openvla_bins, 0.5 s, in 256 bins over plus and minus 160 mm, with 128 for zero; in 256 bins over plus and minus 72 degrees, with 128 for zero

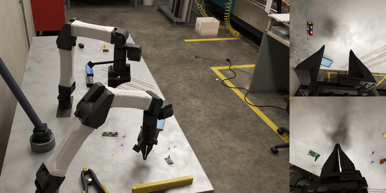R 1 245 1196, -6 85 53, -97 -17 17, 4. L -168 -50 1393, -9 87 49, -10 -50 86, 75. Camera 865, 5 -85 -53

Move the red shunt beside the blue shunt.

107 92 172 133 77 94 5 128 128 128 128 128 128 255
